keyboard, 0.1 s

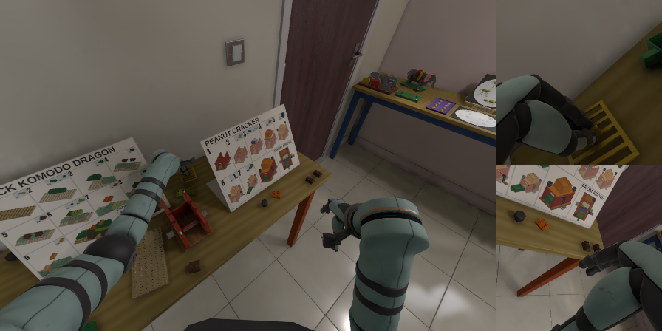R 201 446 232, 0 100 -3, 4 3 100, 81, tips 13 -10 103, 18 89 104, 3 90 105. L -259 590 555, 25 96 14, 47 1 -88, 0, tips 12 -33 104, 16 -44 105, 3 -45 105. Base. Head 2 40. Camera 1417, 0 70 71, 100 0 0

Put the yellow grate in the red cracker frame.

L> a6 r17 s12 j1
